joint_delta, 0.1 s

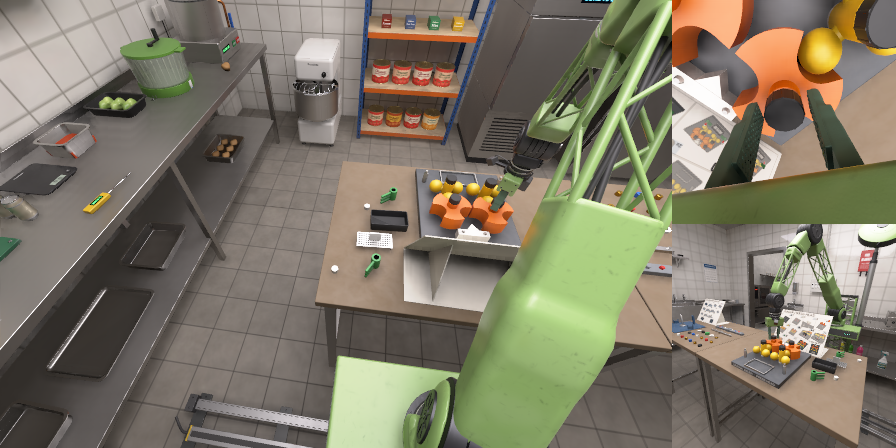R joints 20 38 117 0 25 -78, 720 -238 114, 0 0 -100, 85 -52 0, 47. Torso joints 715. Base. Camera 16 205 772, 64 9 -77, 13 -99 0

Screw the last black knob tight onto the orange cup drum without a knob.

R500500500502500298500 B500500500
